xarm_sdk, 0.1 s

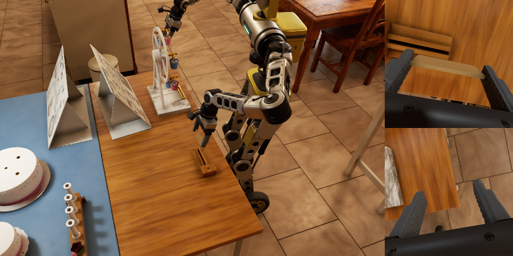R 440 -372 198, 43 9 -90, 19 -98 -1, 62. L 357 295 94, 25 5 -97, 19 -98 0, 89. Base. Camera 527 1218 1069, -11 -70 -70, -99 14 1
right.set_servo_cartesian([440.0, -372.2, 197.7, -179.6, -26.1, 10.5])
right.set_gripper_position(479)
left.set_servo_cartesian([357.2, 294.6, 93.9, 180.0, -14.8, 11.2])
left.set_gripper_position(686)
base.move(0.0, 0.0, 0.0)

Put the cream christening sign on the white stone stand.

right.set_servo_cartesian([440.0, -372.1, 197.5, -179.6, -26.1, 10.5])
left.set_servo_cartesian([359.9, 244.4, 105.0, 179.9, -14.7, 11.2])
left.set_gripper_position(608)
base.move(-0.1, 0.0, 0.0)
